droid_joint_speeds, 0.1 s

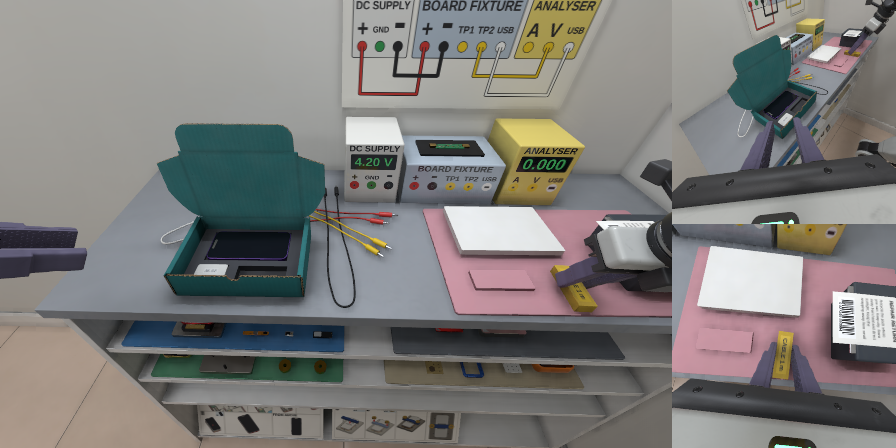R joints 50 90 -53 121 -108 69 43, 444 -425 880, 42 -6 -91, -14 -99 0, 27. L joints 45 111 -44 126 -38 39 -50, 415 286 1032, 53 -63 -57, -76 -64 0, 36. Torso joints 305. Base. Camera 154 -5 1282, 75 -5 -66, -7 -100 0

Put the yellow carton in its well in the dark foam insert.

[0.18, 0.07, 0.22, 0.07, 0.27, 0.31, -0.08, 0.85, 0.01, 0.01, -0.01, 0.00, 0.01, 0.00, -0.01, 0.72, -0.001, 0.000, 0.000, 0.00]
